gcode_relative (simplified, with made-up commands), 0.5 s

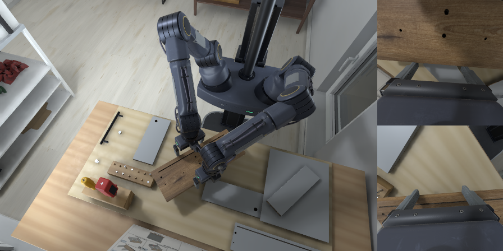R 474 -165 101, -1 -2 -100, -75 66 0, 110. L 580 -45 102, 1 2 -100, -76 65 0, 110. Base. Camera 860 -32 988, -48 -17 -86, -30 95 -2

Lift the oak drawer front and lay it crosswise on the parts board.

T1 G91 G1 X-61.3 Y39.5 Z0.8 A-0.2 B-0.1 C-18.4 S110.0
T2 G91 G1 X-33.2 Y1.4 Z0.0 A-0.1 B0.3 C-18.4 S109.7
